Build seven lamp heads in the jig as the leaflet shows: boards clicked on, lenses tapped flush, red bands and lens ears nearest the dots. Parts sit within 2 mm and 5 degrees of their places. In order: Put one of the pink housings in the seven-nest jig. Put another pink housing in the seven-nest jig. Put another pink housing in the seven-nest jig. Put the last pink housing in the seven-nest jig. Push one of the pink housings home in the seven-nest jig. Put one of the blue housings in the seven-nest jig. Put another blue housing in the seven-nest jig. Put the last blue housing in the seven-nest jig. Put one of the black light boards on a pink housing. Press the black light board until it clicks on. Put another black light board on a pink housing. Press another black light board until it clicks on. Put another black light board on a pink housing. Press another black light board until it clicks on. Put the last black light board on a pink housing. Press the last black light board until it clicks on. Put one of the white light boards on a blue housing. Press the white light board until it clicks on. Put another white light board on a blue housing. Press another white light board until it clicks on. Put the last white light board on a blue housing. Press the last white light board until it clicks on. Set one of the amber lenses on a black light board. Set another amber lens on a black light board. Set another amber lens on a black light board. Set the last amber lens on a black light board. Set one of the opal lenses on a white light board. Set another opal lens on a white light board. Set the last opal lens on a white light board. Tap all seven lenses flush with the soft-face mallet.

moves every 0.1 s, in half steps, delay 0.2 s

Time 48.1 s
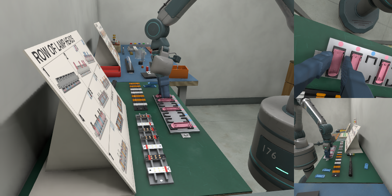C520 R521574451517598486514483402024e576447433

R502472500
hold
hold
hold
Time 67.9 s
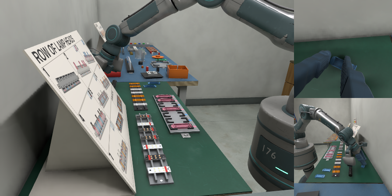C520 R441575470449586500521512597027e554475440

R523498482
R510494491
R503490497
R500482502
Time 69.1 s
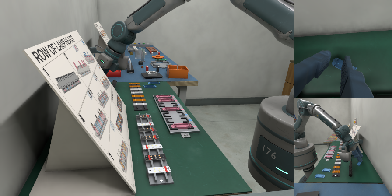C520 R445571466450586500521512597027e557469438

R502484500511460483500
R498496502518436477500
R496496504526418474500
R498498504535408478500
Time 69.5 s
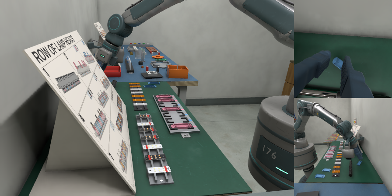C520 R445567467459591494495504600027e555473439

R498498502538408484500
R500496500538414492500
R501498503533426496500
R502502501521452499500
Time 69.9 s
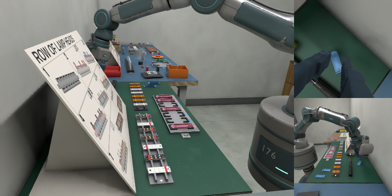C520 R444567468474597496441488580027e549482440

R503510500510478502500
R502520499504494502500
R502522499
R502516499
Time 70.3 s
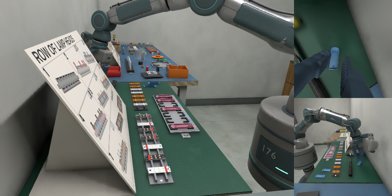C520 R444569468475597501420479556027e548484438

hold
R504496499
hold
R504498499500498500500
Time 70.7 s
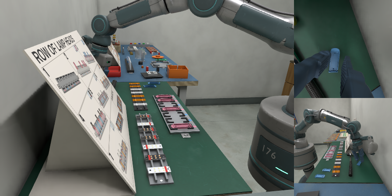C520 R443572468475597501420479556027e548485438

R504502499500488500500
R506506498500476500500
R507514500498474501500
R504520499498480501500
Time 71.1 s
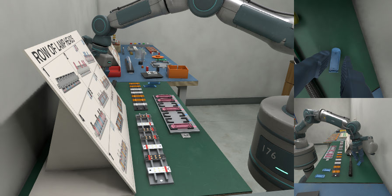C520 R444572468475597500417479551027e548485438

R504518500500488500500
R503512498
hold
hold
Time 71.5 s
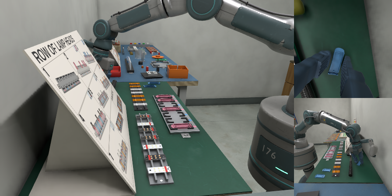C520 R444576468475597496411479540027e547487440

R502502499500500500491
hold
hold
hold
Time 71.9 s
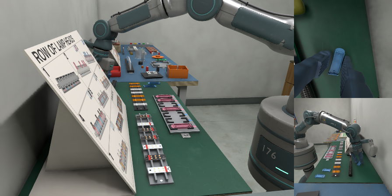C520 R444576468476597496411479540027e547488440

hold
hold
R504482498
R507462496
R520436487
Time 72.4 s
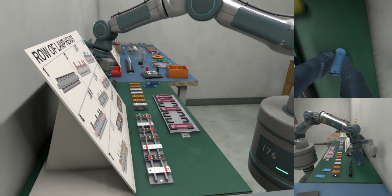C520 R444577468475597496411479540020e547488440

R541428474
R571442454
R596470438
R614490429
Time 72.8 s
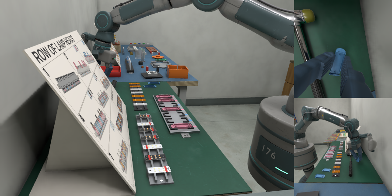C520 R448567466475597496411479540020e551477438

R621496430499496498500
R624498430499486498500
R626496435499472498500
R629496436498454496500
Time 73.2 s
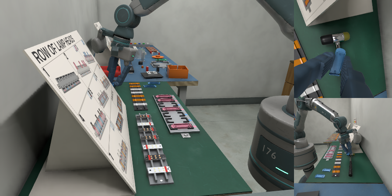C520 R472563450474597496410478538020e570450429

R630498438498436496500
R627498438499414496500
R627498435497398496500
R625498433498388494500
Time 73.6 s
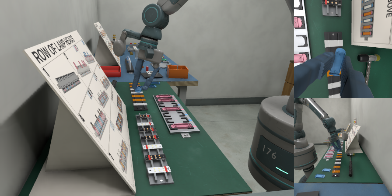C520 R495563439477597489403478511020e582441425

R620498431499384496500
R606498435500384496500
R590498445499384494500
R560498464500382494500
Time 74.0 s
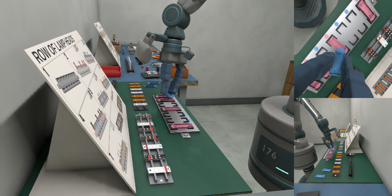C520 R524563424495597476428480433020e594434420

R533496481500382496500
R512498493501382497500
R502498498502384498500
R498498494502384498500
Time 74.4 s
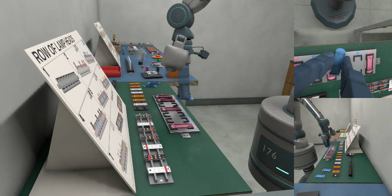C520 R534563418513597480491481402020e593434418

R496496491502386499500
R493496487502386501500
R492498485503386500500
R489498483503386500500
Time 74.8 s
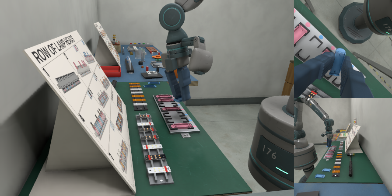C520 R534562417524597500573482435020e589436411

R489498481501386502500
R486498479500386502500
R485496475500386502500
R484496473500386502500
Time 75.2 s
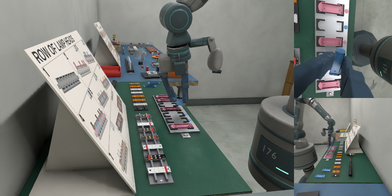C520 R531563413516597518598482510020e591434406

R485498477499386502500
R487498480498388503500
R490498482497392503500
R491496487499406503500
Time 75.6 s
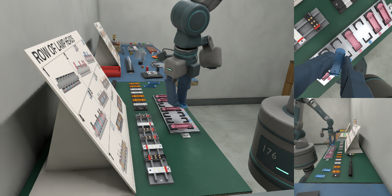C520 R528563409500597523567483572020e595433403

R494498490499424503500
R496500491498444500500
R497506494500462500500
R500522496500478500500
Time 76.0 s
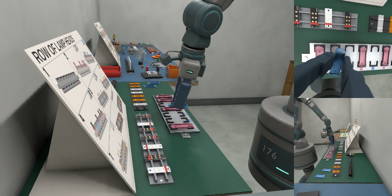C520 R525563406485598515506485599020e600430404

R502538498
R502540500
R502528500
R502512500500500502500
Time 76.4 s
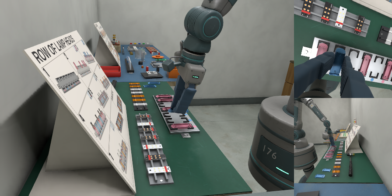C520 R525567405483598512487486598020e597432404

R502502500
hold
hold
hold
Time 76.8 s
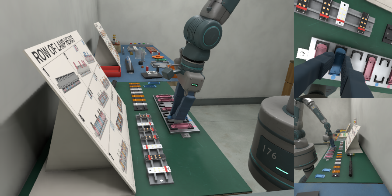C520 R525572405482598512487486598020e594433404

hold
R502500500
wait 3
R502500502
R502504502
R502506500
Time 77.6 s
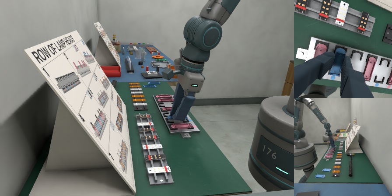C520 R525572405482598512488486598020e594433404

R502504500
R502502500
hold
R504498502
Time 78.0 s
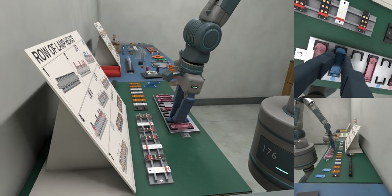C520 R525573405482598512488486598020e593434404

R506498503
R506500503
R504502500
R502502500
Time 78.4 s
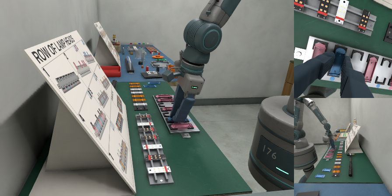C520 R525574405482598512488486598020e593434404

hold
R502498500500498500497
hold
R502498500500500500500
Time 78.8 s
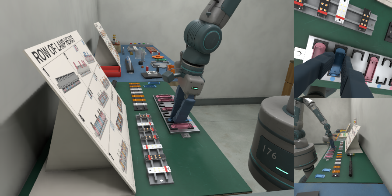C520 R525574405482598512488486598020e593434404

hold
hold
hold
R502498500500500500505
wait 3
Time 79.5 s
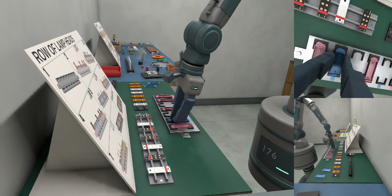C520 R525574405482598511487486598019e592434404

hold
hold
R500496500
R500492500
R502484500
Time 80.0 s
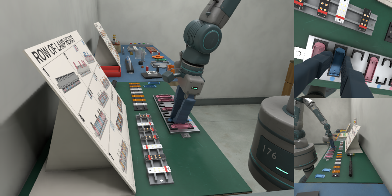C520 R525574406482598511487486598024e592434404

R502472500
R502472500
hold
hold
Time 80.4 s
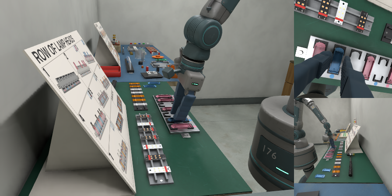C520 R525570406482598511487486598024e595433405

hold
R502484500
R502472500500506500503
R502476504500526500500
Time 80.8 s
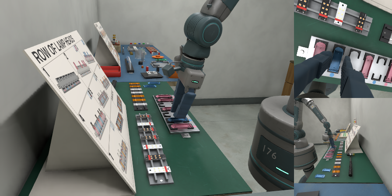C520 R525569406483598511487486598024e597432405

R499490508502552500500
R498498514502582500500
R496498520502602500500
R495498528501612498500
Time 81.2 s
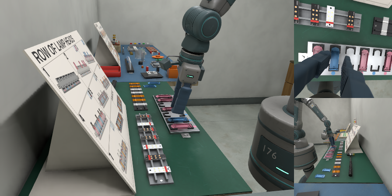C520 R525566407487598518521485597027e596432404

R494498534501614497500
R493498540500614497500
R491498547501614498500
R489498556501614498500
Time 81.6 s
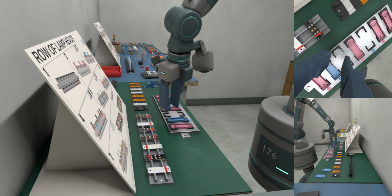C520 R523566413503597522579484559027e590435404

R487498561500614500500
R488498567500614500500
R486498572500612500500
R484498579497612499500
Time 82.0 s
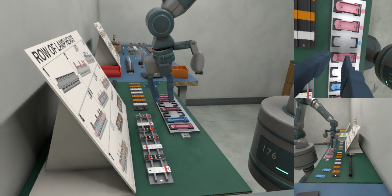C520 R520566426521597511594483472027e579441414

R484498583497612499500
R483498585500612500500
R482498586500612500500
R482498587499612502500
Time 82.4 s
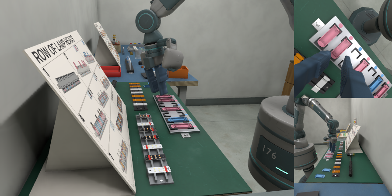C520 R516566443523597491544481412027e575446427

R482498588500614502500
R482496586500614502500
R482496587500612502500
R485498582501612502500
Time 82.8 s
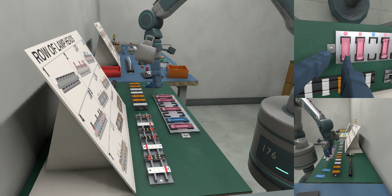C520 R512566459512597477476481405027e575449437

R484498579501612502500
R484498571503614503500
R486496567502614504500
R489496558503614503500
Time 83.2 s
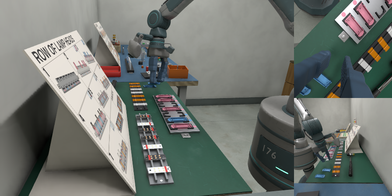C520 R508566478490597477410481461027e580450448

R490496553504612503500
R490496545504610502500
R493498537502608501500
R494496529503604501500
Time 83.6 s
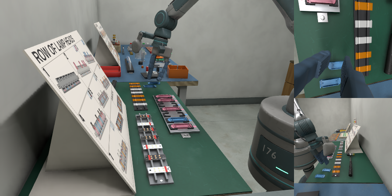C520 R505566490476597494410481539027e583448448

R495496524503598500500
R495496517504592501500
R496498514504590500500
R499500508503572499500
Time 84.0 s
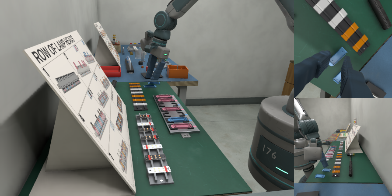C520 R504566495478597510450480584027e583447446

R501506506502542499500
R504514502500518500500
R502524500500506500500
R504522498
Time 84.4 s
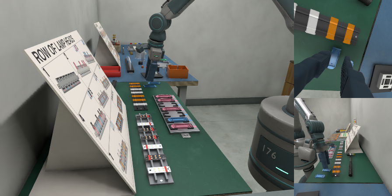C520 R503568497485597520490478597027e580448444

R502510498
hold
hold
hold
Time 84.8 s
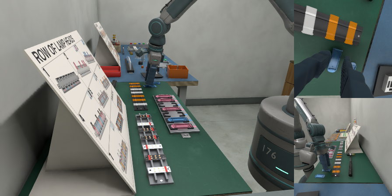C520 R504571497485597520491478597027e578450444

R504508498
R506518498500502500500
R506524498
R504522498
hold
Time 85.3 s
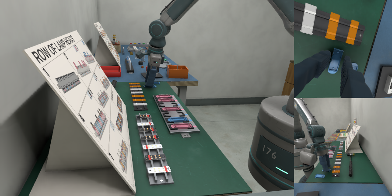C520 R504574497485597520492478597027e577451445

R502502500
hold
R502502500502500500490
hold
hold
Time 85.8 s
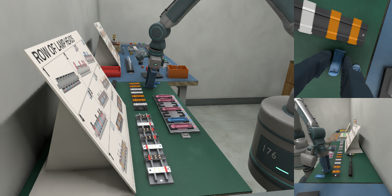C520 R504576496486597520492479597027e576452446

hold
hold
hold
R504482500
R504464498500496500500
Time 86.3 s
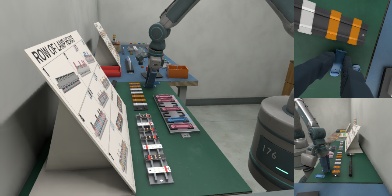C520 R504576496485597521492478597019e576452445

R504448492500478500500
R507450482498456500500
R511466471498432500500
R513486462498414500500
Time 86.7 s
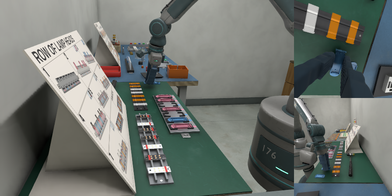C520 R504571496484597520486478597019e579449444

R518496445499400497500
R522498432497394496500
R527496414498392496500
R531498402497392497500
